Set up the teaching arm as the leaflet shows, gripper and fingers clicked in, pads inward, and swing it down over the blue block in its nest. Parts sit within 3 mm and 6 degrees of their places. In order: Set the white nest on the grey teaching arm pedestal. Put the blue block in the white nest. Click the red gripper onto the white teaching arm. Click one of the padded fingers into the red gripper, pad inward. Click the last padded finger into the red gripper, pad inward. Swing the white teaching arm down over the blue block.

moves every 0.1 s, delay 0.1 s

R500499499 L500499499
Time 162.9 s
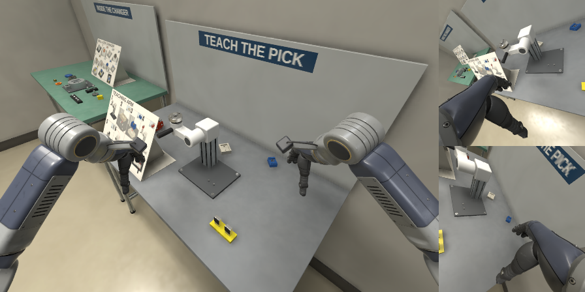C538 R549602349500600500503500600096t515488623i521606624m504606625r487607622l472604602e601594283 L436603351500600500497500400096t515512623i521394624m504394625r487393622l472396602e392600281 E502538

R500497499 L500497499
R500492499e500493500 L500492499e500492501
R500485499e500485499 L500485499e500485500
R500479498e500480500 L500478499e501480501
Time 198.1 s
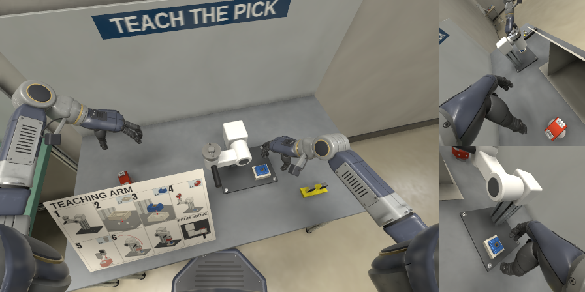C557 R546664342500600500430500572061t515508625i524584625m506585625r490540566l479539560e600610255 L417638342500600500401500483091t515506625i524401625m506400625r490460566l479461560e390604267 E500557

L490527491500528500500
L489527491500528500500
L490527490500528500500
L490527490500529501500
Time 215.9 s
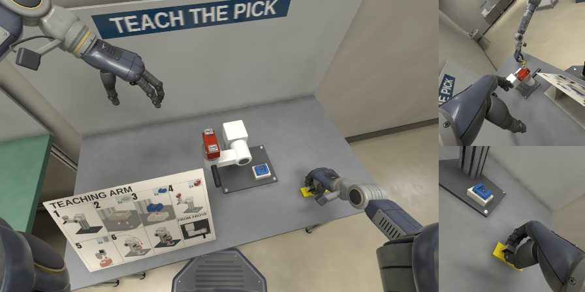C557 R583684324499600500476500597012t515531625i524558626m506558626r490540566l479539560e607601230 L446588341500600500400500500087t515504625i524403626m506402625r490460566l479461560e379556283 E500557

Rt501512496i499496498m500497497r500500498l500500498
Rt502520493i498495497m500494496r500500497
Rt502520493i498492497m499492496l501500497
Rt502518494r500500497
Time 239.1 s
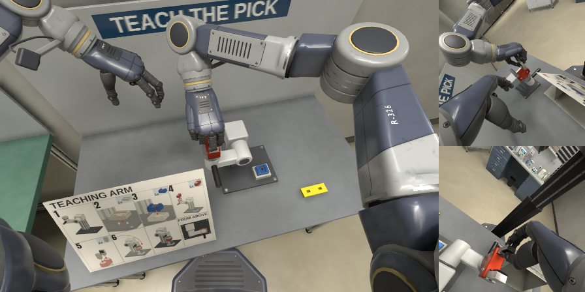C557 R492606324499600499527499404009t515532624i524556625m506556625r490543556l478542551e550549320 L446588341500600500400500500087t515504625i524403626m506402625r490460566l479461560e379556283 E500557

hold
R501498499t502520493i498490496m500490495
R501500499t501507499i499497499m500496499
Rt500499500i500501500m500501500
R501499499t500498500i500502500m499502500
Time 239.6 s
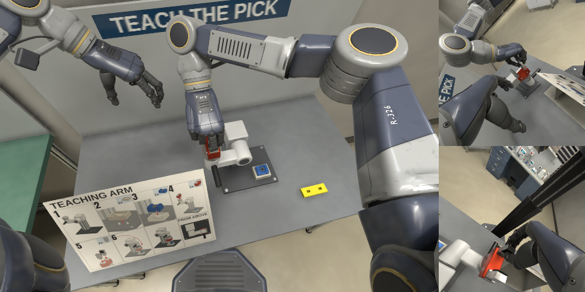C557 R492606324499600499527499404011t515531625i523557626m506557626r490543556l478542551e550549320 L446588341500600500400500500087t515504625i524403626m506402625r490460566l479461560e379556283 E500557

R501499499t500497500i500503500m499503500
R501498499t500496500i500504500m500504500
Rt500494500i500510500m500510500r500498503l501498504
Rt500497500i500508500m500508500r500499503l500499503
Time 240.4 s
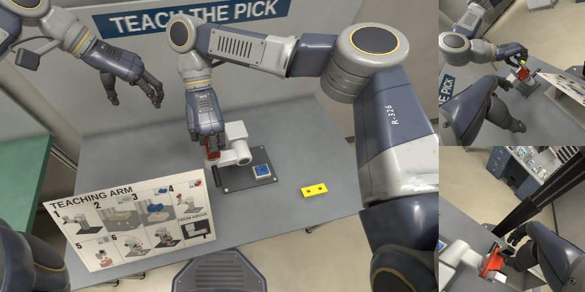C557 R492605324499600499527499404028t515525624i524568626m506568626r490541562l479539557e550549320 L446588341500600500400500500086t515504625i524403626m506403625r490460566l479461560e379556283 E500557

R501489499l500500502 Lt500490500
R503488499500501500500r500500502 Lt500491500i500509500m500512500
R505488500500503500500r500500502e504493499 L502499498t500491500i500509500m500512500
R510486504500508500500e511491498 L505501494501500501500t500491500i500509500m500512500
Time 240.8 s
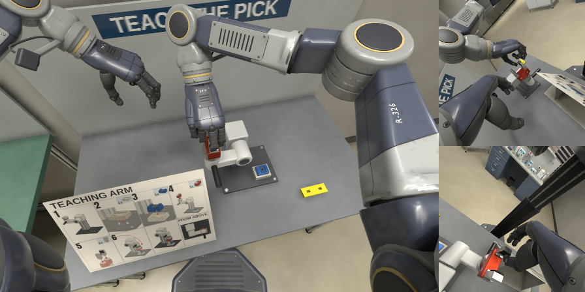C557 R493601325499600499525499403028t515525624i524568626m506568626r490541564l478539559e552547320 L446588341500600500400500500060t515492625i524415626m506418626r490460566l479461560e379556283 E500557

R515483507500514500500e517491498 L508503488502500503500t500492499i500509499m500512499
R520483511500520500500r500499501e526493496 L513505480504500505500t500491499i500512499m500506499
R523486514500524500500e531495494 L520506473506500507500t500490500i500506500m500505500
R522492515500526500500e529498494 L527508466507500509500t500490500i500505500m500503500
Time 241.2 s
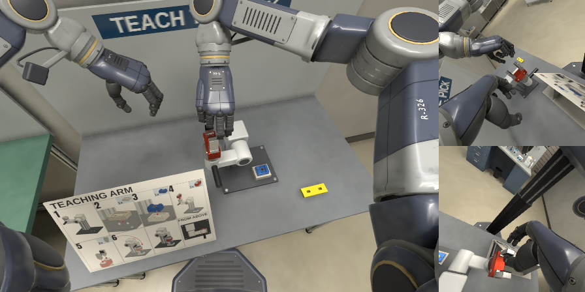C557 R499594329499600499502499400028t515525624i524568626m506568626r490541565l478539559e559543319 L450590335494600505400494500039t515482624i524427625m506429625r490460566l479461560e378555281 E500557

R520497516501527500500e527500494 L532509463508500509500t500497500i500504500
R517503517501528500500e526502493 L536508463507500508500i500501500m500501500
R514508516500528500500e524504493 L540506466506500508500t501495499i499504499m500504499r500500499l500500499
R512512517500528500500e522506493 L543505472505500507500t500497500i500502500m500501500r500500499e525485536
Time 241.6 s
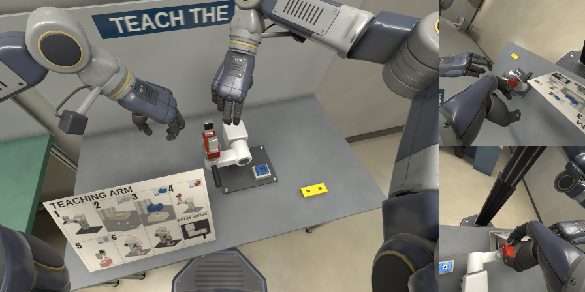C557 R508595338499600500455500411028t515525624i524568626m506568626r490540566l478539559e575543315 L466594318478596517402479498030t515476624i524431625m506432625r490460566l479461560e381545284 E500557

R511513518500528500500e521506493 L545504476505500506500t501494499i500504499m500502499e535490543
R510512518500528500500e520506492 L546508480505500505500t500501501i500500501m500498501r500500501e544482543
R510508518501528500500e520505491 L544513484506500506500i500499500r500500501l501500501
R513503518501528500500e520499489 L539522487507500508500
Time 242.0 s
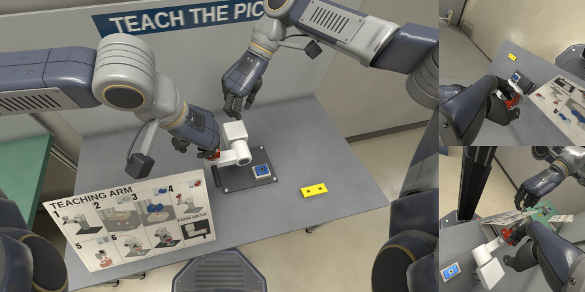C557 R512600346500600500421500438028t515525624i524568626m506568626r490540566l478539559e584546311 L486598310469592525405469496026t515474624i524433625m506432625r490460566l479461559e400537303 E500557

R516497518501528500500e519494488 L534531489508500510500
R518489519500528500500e518492487 L526539492509500511500
R520482519500527500500e517489486 L518544494511500512500
R519479517501524500500e514487487 L512548495511500513500
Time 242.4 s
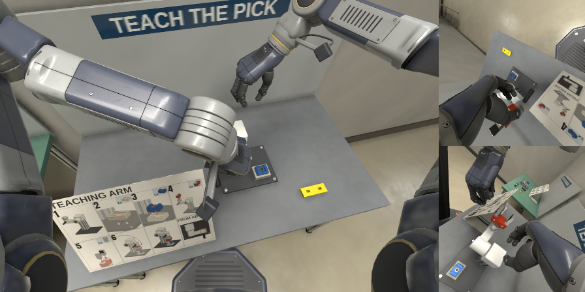C557 R518597354500600500404500472028t515525624i524568626m506568626r490540566l478539559e590543307 L496612308456583535411456491028t515475625i524432625m506432625r490460566l479461560e422533314 E500557

R517479514501519500500e510487489 L508549496511500513500
R512483510500513500500 L504544497510501511500
R507488506500508500500 L501536498508501509500
R502494502500504500500 L499526499505500506500
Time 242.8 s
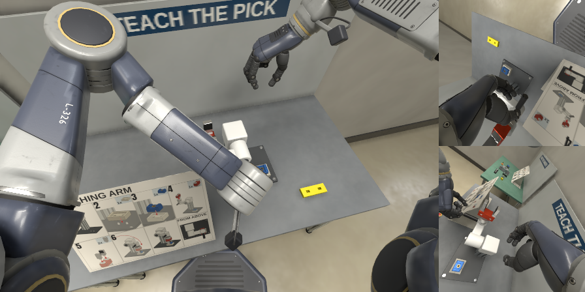C557 R526589361500600500400500499028t515525624i524568626m506568626r490540566l478539559e595537301 L499633307441565548421441483028t515475625i524432625m506432625r490460566l479461560e454545319 E500557

L499516499503500504500
L499507499
L499502498501500500500
hold
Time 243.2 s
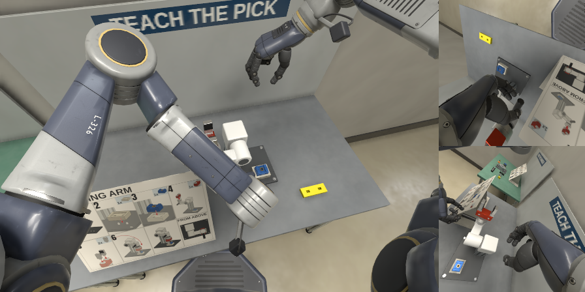C557 R526589361500600500400500500028t515525624i524568626m506568626r490540566l478539559e595537301 L499638307438561550424438481028t515475625i524432625m506432625r490460566l479461560e458549319 E500557

hold
L499499499
R499499499
L498500500
L497502501
L496506503
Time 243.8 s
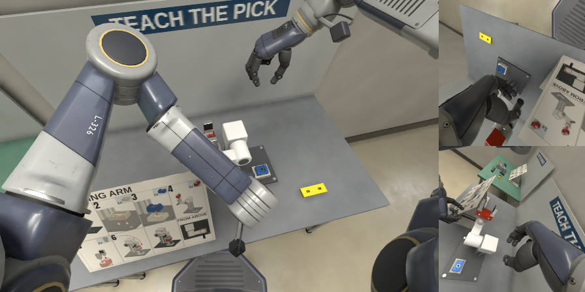C557 R526589361500600500400500500028t515525624i524568626m506568626r490540566l478539559e595537301 L499638308438561550424438481028t515475625i524432625m506432625r490460566l479461560e458549319 E500557

L494509506
L492511508
L491512508
L491512508
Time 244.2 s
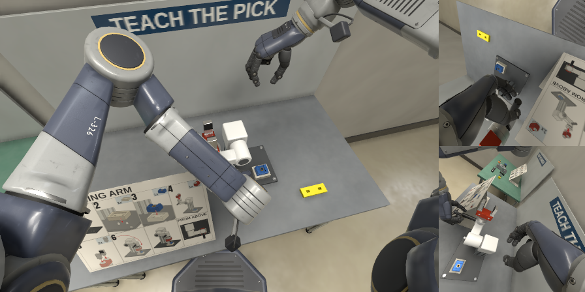C557 R526589361500600500400500500028t515525624i524568626m506568626r490540566l478539559e595537301 L496642311438561550424438481028t515475625i524432625m506432625r490460566l479461560e455552319 E500557

L492511508e494501501
L493509506
L495506504
L497503502t500493500i500504501m500505500
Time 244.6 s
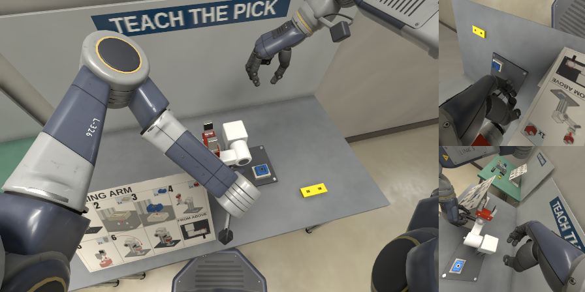C557 R526589361500600500400500500028t515525624i524568626m506568626r490540566l478539559e595537301 L493646314438561550424438481028t515475625i524432625m506432625r490460566l479461560e453552320 E500557

L498501500
L498500499t500493500i500505500m500506500
L498499499t500494500i500507500m500506500
L498499499t500494500i500507500m500506500
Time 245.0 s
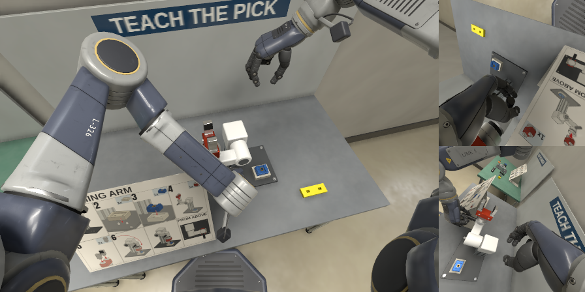C557 R526589361500600500400500500028t515525624i524568626m506568626r490540566l478539559e595537301 L493647315438561550424438481016t515468625i524436626m506437626r490460566l479461560e452553320 E500557

L498499499t500496500i500506500m500506500
L498499499t500500499i500507499m500506499
L498499499i500507499m500506499
Li500506500m500505500
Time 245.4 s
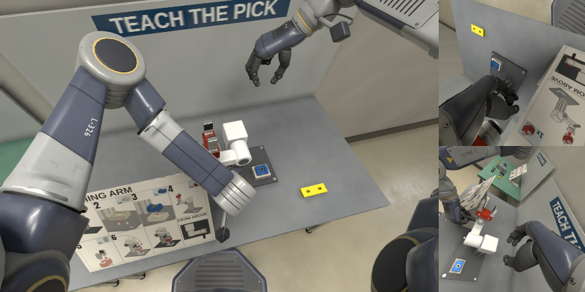C557 R526589361500600500400500500028t515525624i524568626m506568626r490540566l478539559e595537301 L492647315439561550423439481005t515465625i524445626m506445625r490460566l479461560e452552320 E500557

L499498499t500493498i499501499m500501499r500500499l500500499
L499497499t502481494i498505497m499505496r500500497l500500498
L499496499t503469487i497512493m499512492l500500497
L501493499500500500500t504468484i497513493m499515491r500500497
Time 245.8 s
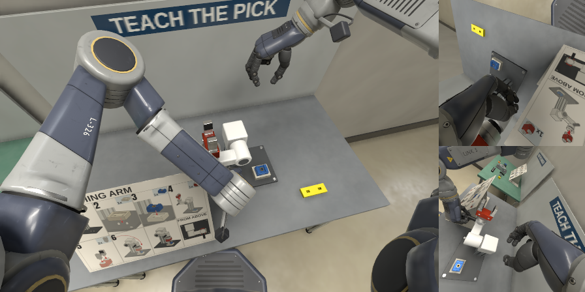C557 R526589361500600500400500500028t515525624i524568626m506568626r490540566l478539559e595537301 L491647315438561550424438481000t516459623i523449624m506446625r490460565l479461559e451552320 E500557

L503488499500500501500t505468482i496515492m498517490r500500497l501500497
L507482500t504471484r500500497
L510476501501501501500i496516492m499518489r500500497l501499498
L514473502500501501500i495516492r500500497l500500498
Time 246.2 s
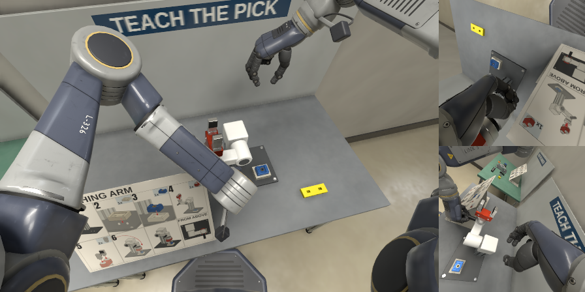C557 R526589361500600500400500500028t515525624i524568626m506568626r490540566l478539559e596537301 L492642314437560549425436481000t515454622i524449624m507447625r490460561l479461555e451548319 E500557

L518472503500500501500i495517491l500500498e506482497
L523472504501500501500i496519491r500499497l500500498e511483496
L528473505501500501500t505472483i496517492m498516490l500499498e513487496
L532476506500500500500e514490496
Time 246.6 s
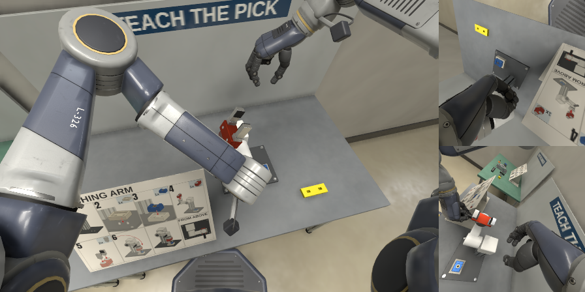C557 R526588361500600500400500500028t515525624i524568626m506568626r490540566l478539559e596537301 L497632316435558549427434482000t515454622i524450624m507449624r490460558l479460553e455542318 E500557

L536479507500501501500t505471483m498515491r499499499l500499499
L538484507500501501500i494514493l500499499
L540489508500500501500r500499499
L540494507500500501500r500499499
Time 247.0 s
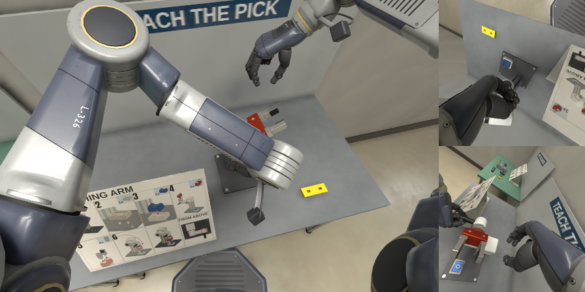C557 R526588361500600500400500500028t515525624i524568626m506568626r490540566l478539559e596537302 L509625320433557548429431482000t516454621i526452623m506451624r490459557l478459551e463542317 E500557

L539500507500500502500e529508492
L537504506499500502500i493512494r500499499e530511491
L534508506499501502500e527514491
L531513505500501502500e526517490
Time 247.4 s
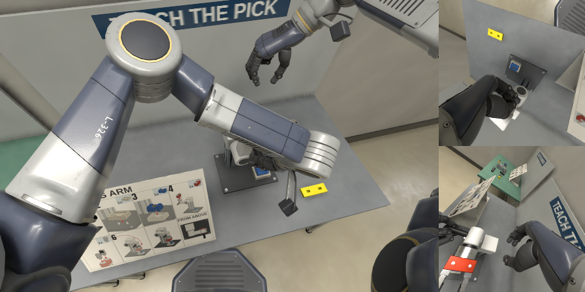C557 R526588361500600500400500500028t515525624i524568626m506568626r490540566l478539559e595537301 L522625323431555547432429483000t516453621i526452623m506451623r490458556l478459551e474546313 E500557

L529515504500500501500e527517488
L526518504500500501500i493513493
L523521503500500501500t503473484
L519522503499500501500i493514493
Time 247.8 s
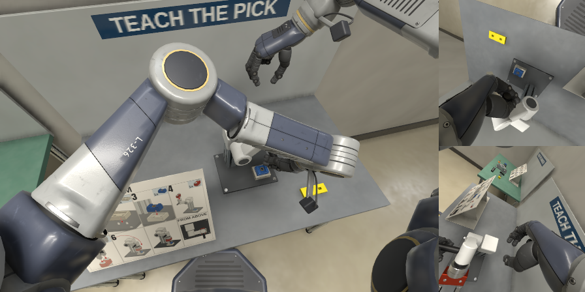C557 R526588361500600500400500500028t515525624i524568626m506568626r490540566l478539559e595537301 L533633325429552547435426483000t516452621i524450624m506452623r490457556l478459551e485555308 E500557

L515521502499501501500i496518491
L512520502t504474485
L510520501500500500500
L508518500500500501500
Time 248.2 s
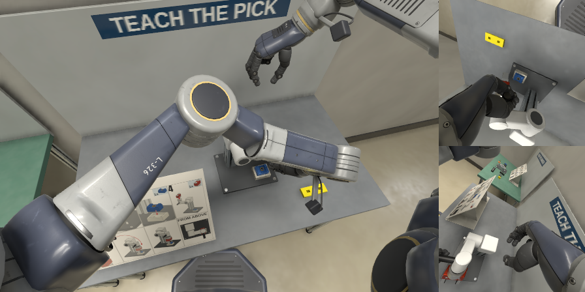C557 R526588361500600500400500500028t515525624i524568626m506568626r490540566l478539559e595537301 L538643326428551547437424484000t515452621i523450625m506452623r490457556l478459551e491563304 E500557

L506516500e509510491
L505514499
L505511499500501500500
L505508499
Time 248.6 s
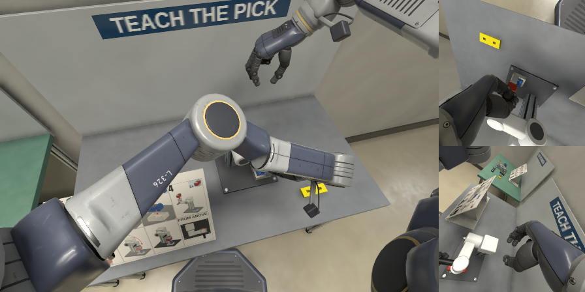C557 R526588361500600500400500500028t515525624i524568626m506568626r490540566l478539559e596537301 L538650327427549547438423484000t515452621i523449625m506452623r490457556l478459551e493567301 E500557

L504506499500500499500
L504506499
Lt505472484i496516492
hold
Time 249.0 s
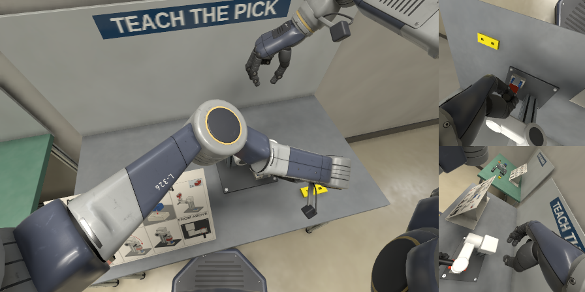C557 R526588361500600500400500500028t515525624i524568626m506568626r490540566l478539559e596537302 L539652327427550547438423484000t515452621i523450624m506452623r490457556l478459551e493568302 E500557

hold
hold
hold
L501500500
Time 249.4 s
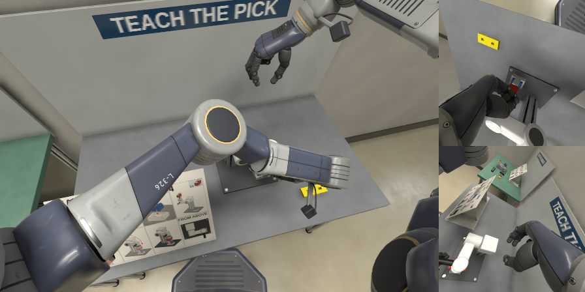C557 R526588362500600500400500500028t515525624i524568626m506568626r490540566l478539559e596537302 L538652327427550547437424485000t516452621i524452624m506452623r490457556l478459551e493568302 E500557

hold
Lt504473483i495513493m498512492
Lt503474483i496513493
hold
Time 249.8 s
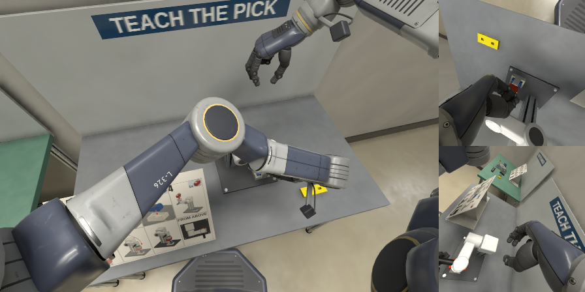C557 R526588361500600500400500500028t515525624i524568626m506568626r490540566l478539559e595537302 L538652327427550547437423485000t516452621i522449625m507452623r490457556l478459551e492568302 E500557

Lt503475483m496511493
L502500499t502481487i505512495m497505496r500500501l500500501
L502499499t500502498i507498500m498490502r500501503
Lt498524502i507480502m499480504r500502508l501502505
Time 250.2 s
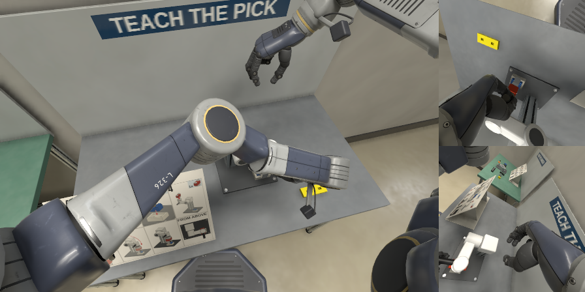C557 R526588361500600500400500500028t515525624i524568626m506568626r490540566l478539559e595537301 L538652327427550547438423485000t515452619i524449625m504452622r490458557l478459552e492568301 E500557

L503498498t497531503i503476503m499474505r500502506l501502507
L503499497t498529504i502480502m500480503
Lt500512502i500492500m500490501r500500502l500501504
L499499498t501502501i499499499m502497500r500500502l500500502
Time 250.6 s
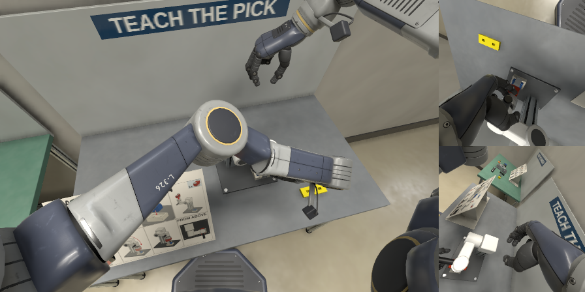C557 R526588361500600500400500500028t515525624i524568626m506568626r490540566l478539559e595537301 L539652326427550547438423485043t513484623i526425627m504426627r490460563l479461558e492568300 E500557

Lt501497500i498501499m502500499
L500499499t501497500i499501499r500500502
R499500499 L501499499i499501499
L501499498m500501500
